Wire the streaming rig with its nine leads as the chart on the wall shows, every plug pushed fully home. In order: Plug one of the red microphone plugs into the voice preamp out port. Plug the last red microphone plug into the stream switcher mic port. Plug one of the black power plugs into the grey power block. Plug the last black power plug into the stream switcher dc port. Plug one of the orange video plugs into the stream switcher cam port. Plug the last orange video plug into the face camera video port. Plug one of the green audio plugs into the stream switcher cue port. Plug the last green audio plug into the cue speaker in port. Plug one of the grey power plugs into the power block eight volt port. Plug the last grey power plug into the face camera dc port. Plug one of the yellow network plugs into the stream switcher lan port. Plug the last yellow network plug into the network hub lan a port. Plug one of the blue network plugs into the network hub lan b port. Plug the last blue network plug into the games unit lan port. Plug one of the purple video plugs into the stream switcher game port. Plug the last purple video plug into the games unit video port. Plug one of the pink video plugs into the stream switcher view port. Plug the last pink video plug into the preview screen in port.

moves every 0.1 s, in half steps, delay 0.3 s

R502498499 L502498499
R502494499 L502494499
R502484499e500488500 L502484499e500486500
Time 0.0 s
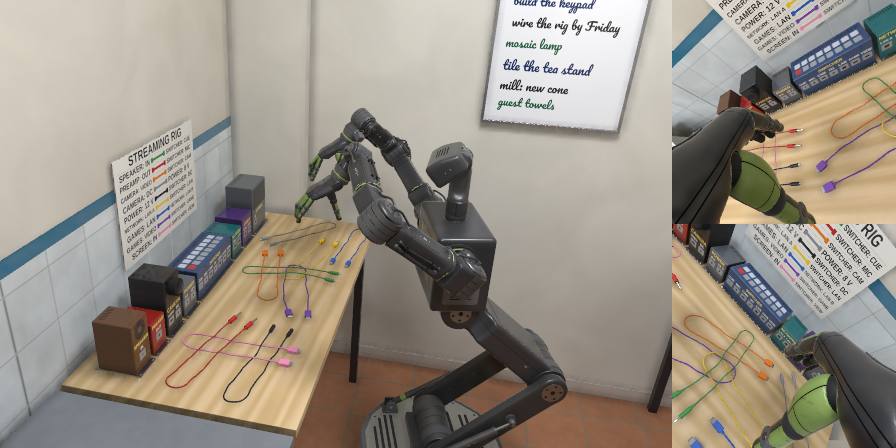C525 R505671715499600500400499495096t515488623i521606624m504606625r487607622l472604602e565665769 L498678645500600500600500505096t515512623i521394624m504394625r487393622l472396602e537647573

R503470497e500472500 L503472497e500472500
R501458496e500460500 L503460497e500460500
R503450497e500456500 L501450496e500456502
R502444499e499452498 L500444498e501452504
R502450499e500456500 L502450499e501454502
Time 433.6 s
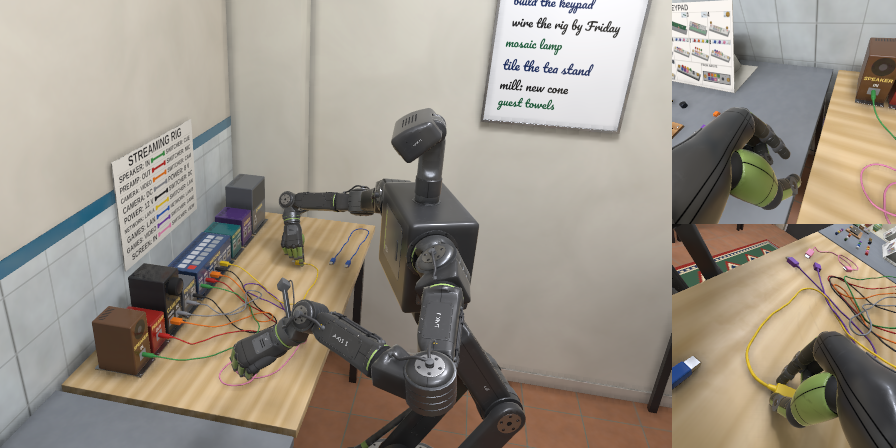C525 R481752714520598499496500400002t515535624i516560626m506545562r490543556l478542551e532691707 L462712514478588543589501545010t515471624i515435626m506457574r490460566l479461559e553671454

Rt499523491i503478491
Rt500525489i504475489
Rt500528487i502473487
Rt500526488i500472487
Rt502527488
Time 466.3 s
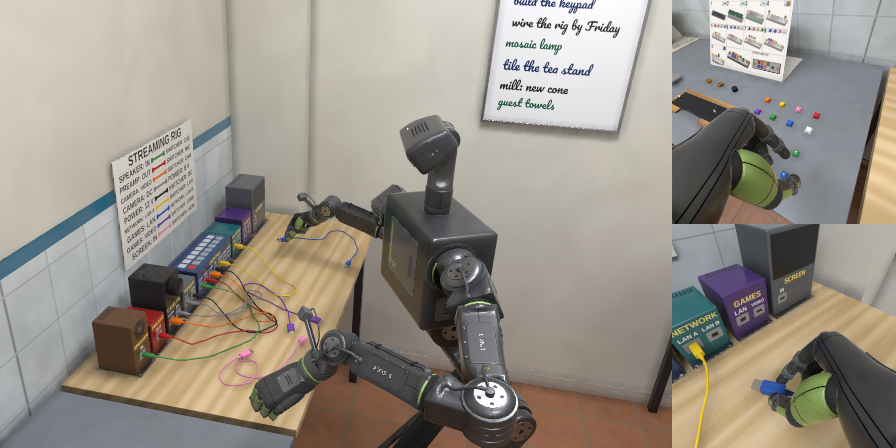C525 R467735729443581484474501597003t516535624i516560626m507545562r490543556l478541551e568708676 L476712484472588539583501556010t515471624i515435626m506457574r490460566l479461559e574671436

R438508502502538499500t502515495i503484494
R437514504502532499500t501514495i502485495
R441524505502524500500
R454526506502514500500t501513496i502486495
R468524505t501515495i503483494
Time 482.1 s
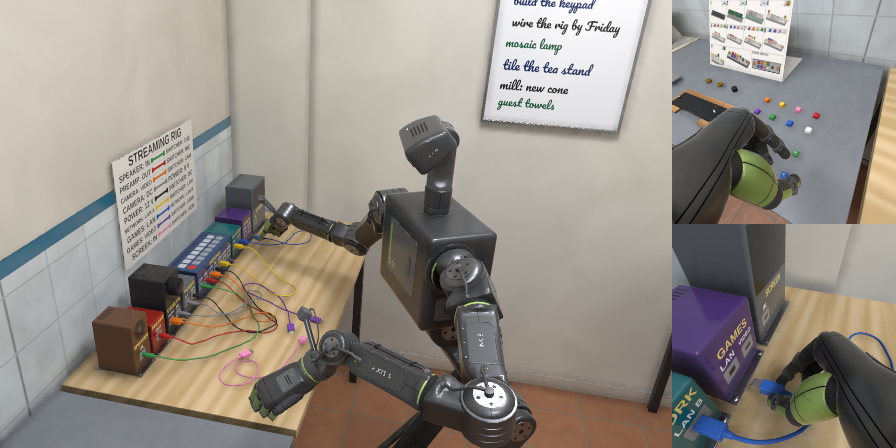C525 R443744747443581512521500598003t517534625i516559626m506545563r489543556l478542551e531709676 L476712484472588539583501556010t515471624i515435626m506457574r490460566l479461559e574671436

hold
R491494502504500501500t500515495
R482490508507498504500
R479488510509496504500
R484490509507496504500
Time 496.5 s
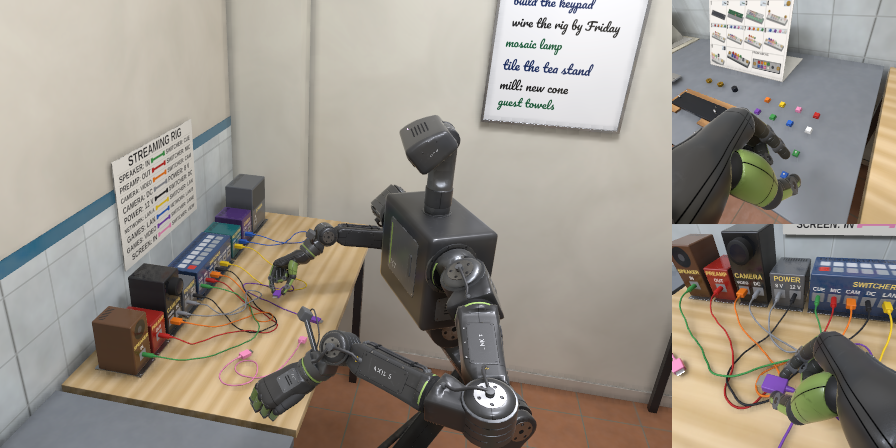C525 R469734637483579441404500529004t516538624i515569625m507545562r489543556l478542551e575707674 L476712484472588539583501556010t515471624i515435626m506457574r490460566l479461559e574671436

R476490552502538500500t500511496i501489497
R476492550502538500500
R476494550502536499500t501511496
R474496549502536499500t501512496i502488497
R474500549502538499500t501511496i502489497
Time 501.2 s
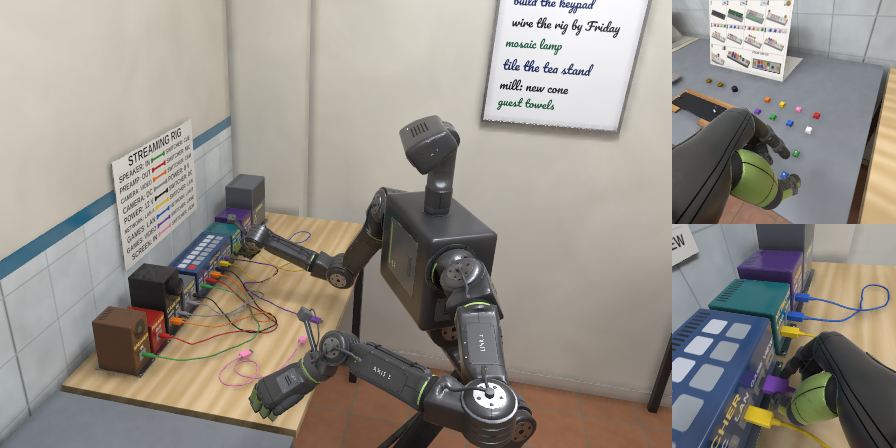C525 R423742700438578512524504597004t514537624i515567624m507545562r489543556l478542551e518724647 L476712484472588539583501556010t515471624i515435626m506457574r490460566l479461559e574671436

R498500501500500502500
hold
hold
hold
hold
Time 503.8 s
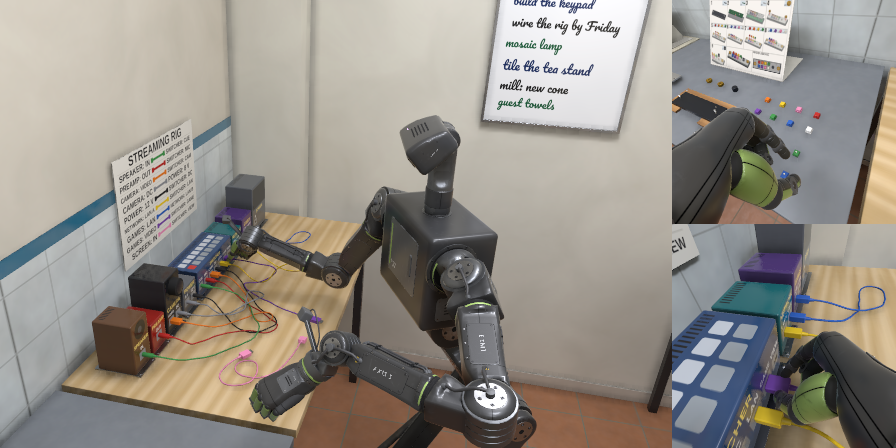C525 R420742699440578516527500596002t512540623i515569624m507545562r489543556l478542551e514723646 L476712484472588539583501556010t515471624i515435626m506457574r490460566l479461559e574671436

Rt500499500i500501500
Rt500498500i500503500
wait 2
R504494501
R508478500e504498509
R515464497i500499500
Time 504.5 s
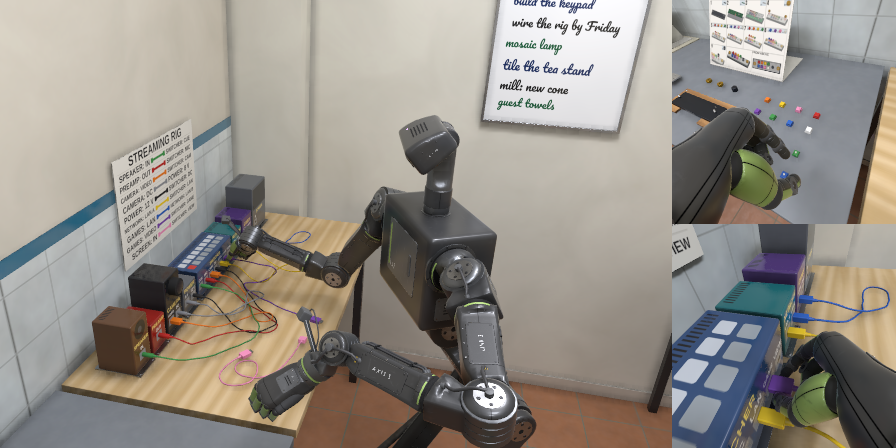C525 R419742700439578516526500597007t512537623i514572625m507545562r489543556l478542551e514723646 L476712484472588539583501556010t515471624i515435626m506457574r490460566l479461559e574671436

R523458489500490500500i500496500
R529462480500478500500t501491501i500494501m500499505r500498504l500499504
R535474473500468500500t502490501m500498507r500499503l500499503
R535486471500464500500t502491501i500498500m500499509r500498507l501498505
R534492469500462500500r500499504l501500503
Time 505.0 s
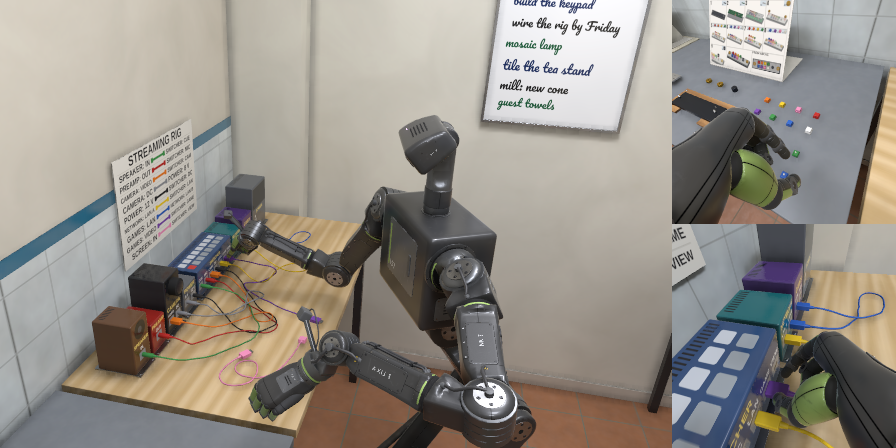C525 R422736699439578514523500597006t512537623i514571625m507545562r489543556l478542551e517723648 L476712484472588539583501556010t515471624i515435626m506457574r490460566l479461559e574671436

R534494469498462500500t501498500m500501505r500500504l500501503e564504527
R533494471498462500500m500500502r500500502l500500503e563500531
R533494471500462502500t501499500m500500502r500500502l500500502e561496530
R534494469500462500500r500500502
R533494471500462500500r500500502l501499501
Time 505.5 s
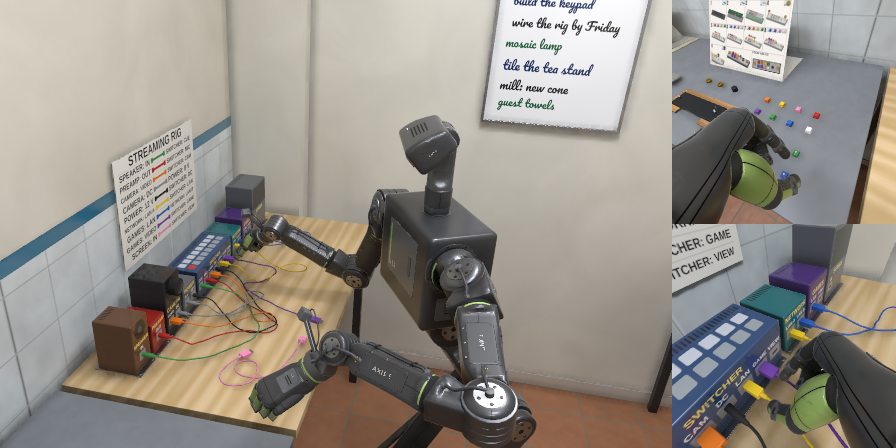C525 R431732690438578495491500600014t514527624i515568625m507543572r490541563l478540556e532726653 L476712484472588539583501556010t515471624i515435626m506457574r490460566l479461559e574670436

R532494470498462500500r500499501
R532494468498462500500
R532492470500462502500
R532494470500462502500
R530494468498462500500
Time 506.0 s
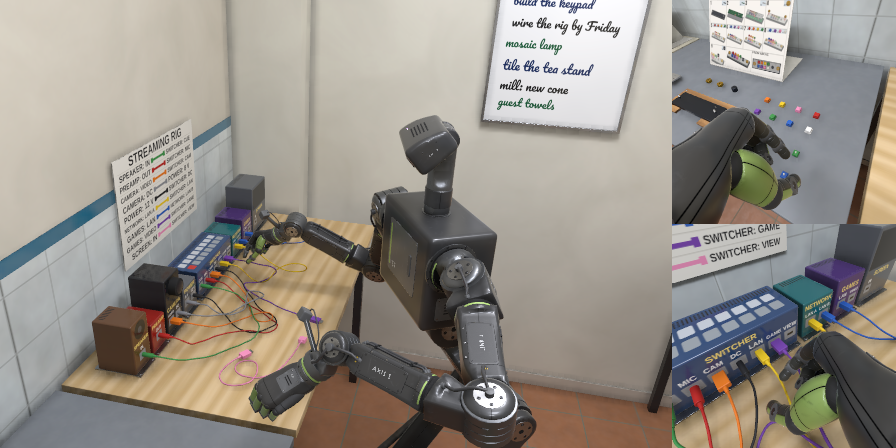C525 R439731681444578474458500591014t515526624i515568625m507543574r490541566l479539559e548724661 L476712484472588539583501556010t515471624i515435626m506457574r490460566l479461559e574671436

R530494468498462500500
R530494468500462500500e535468533
R530494470500462500500
R530494468500462500500
R530494468498464500500
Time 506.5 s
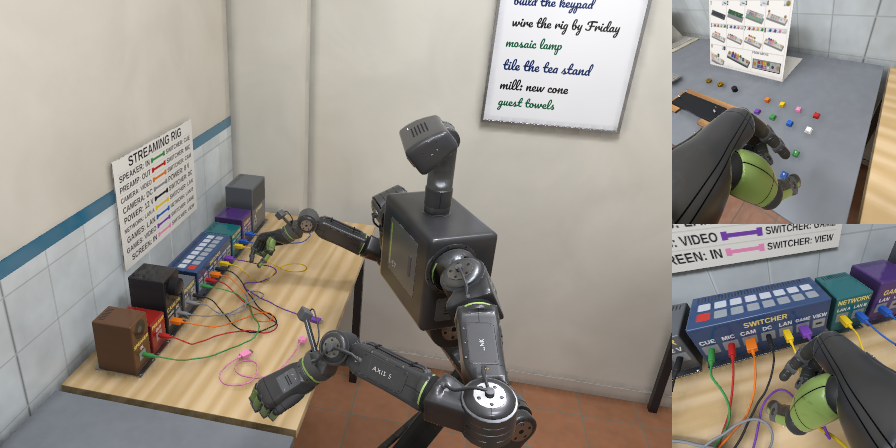C525 R448730672456578456429500570014t515526624i515568625m507543574r490540566l479539559e559718668 L476712484472588539583501556010t515471624i515435626m506457574r490460566l479461559e574671436

R528496467498462501500
R528498467500462502500
R528500467500462500500
R529502466498462500500
R529502466498462500500
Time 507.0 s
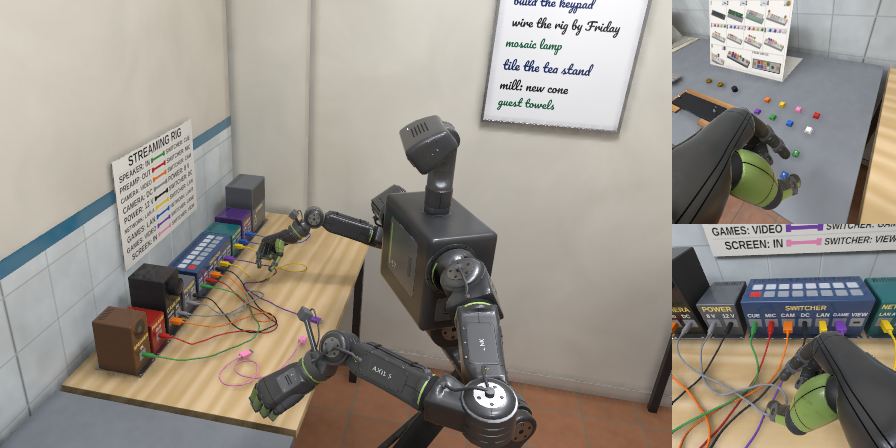C525 R456729663474578444409499542014t515526624i515568625m507543574r490540566l479539559e565711675 L476712484472588539583501556010t515471624i515435626m506457574r490460566l479461559e574671436

R529504466500462500500
R529506466500462500500
R529506464500462500500
R529504464500462500500
R529504464500462500500
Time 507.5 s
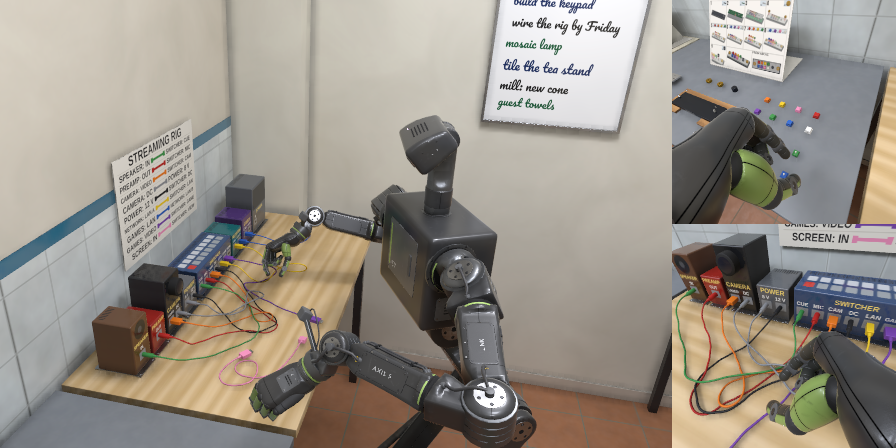C525 R464730653494579439400499508014t515526624i515568625m507543574r490540566l479539559e566707678 L476712484472588539583501556010t515471624i515435626m506457574r490460566l479461559e574671436

R529506464500462500500
R529504464500462500500
R527504463498462500500
R527504463498462500500
R529504464500462500500
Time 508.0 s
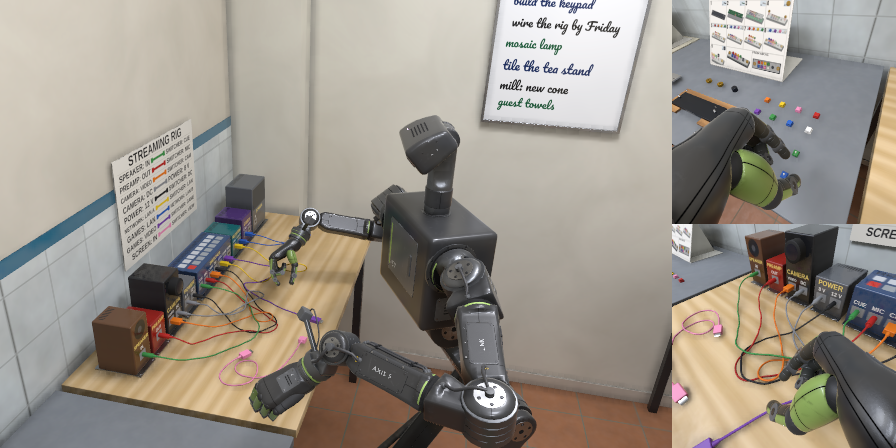C525 R473732644516579441404499473014t515526624i515568625m507543574r490540566l479539559e562706680 L476712484472588539583501556010t515471624i515435626m506457574r490460566l479461559e574671436

R529504464500464500500
R529504464500464500500
R529506462500462500500
R529504462500462500500
R529504462500464500500
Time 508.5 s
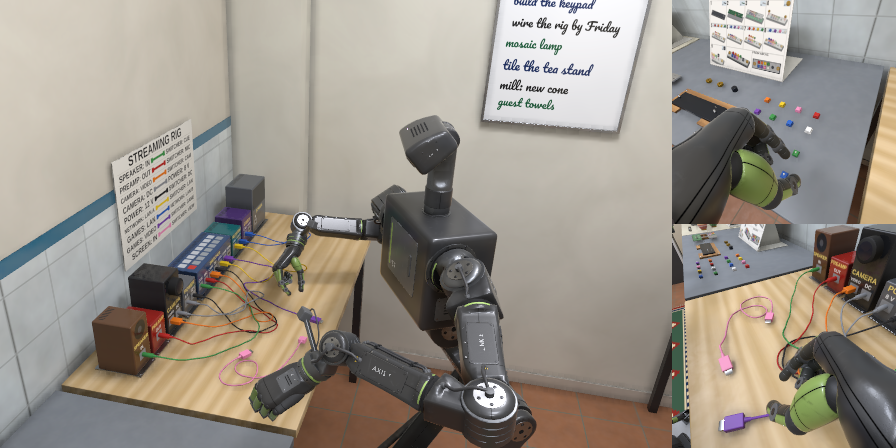C525 R481734634535579450419500442014t515526624i515568625m507543574r490540566l479539559e556704682 L476712484472588539583501556010t515471624i515435626m506457574r490460566l479461559e574671436

R529504466500466500500
R526504469498468500500
R520502476498476500500
R514500483500484500500
R508500492
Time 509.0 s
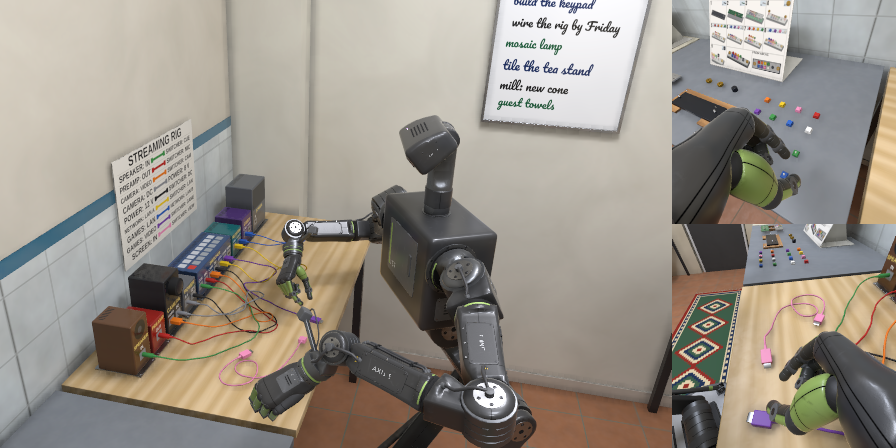C525 R489736625550579466443500418014t515526624i515568625m507543574r490540566l479539559e548703683 L476712484472588539583501556010t515471624i515435626m506457574r490460566l479461559e574671436

R503498497500498500500
hold
hold
B499499500
B496492500
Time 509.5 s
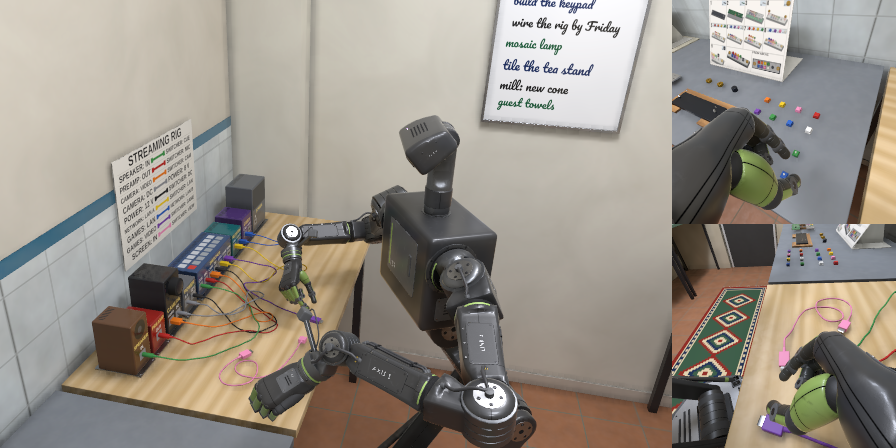C525 R492737621555579472455500411014t515526624i515568625m507543574r490540566l479539559e545704683 L476712484472588539583501556010t515471624i515435626m506457574r490460566l479461559e574671436

R501500502 B489479500
B484469500
B483468500
B487476499
hold
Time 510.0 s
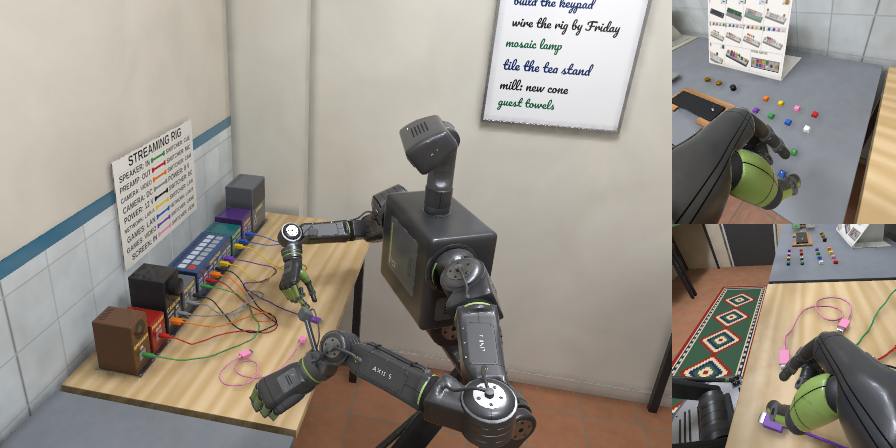C525 R493736624555579473455501411014t515526624i515568625m507543574r490540566l479539559e545704687 L477713486472587540583500556010t515471624i515435626m506457574r490460566l479461559e575671441

hold
hold
hold
hold
hold
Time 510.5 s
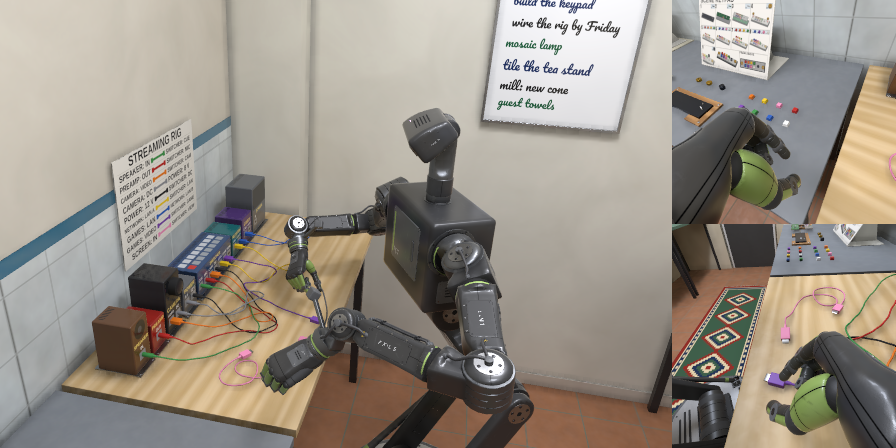C525 R496737637555579472454500411014t515526624i515568625m507543574r490540566l479539559e548704698 L480711501472588539583501556010t515471624i515435626m506457574r490460566l479461559e578670452

hold
hold
hold
R501508488t500497500i500503500
R498522481
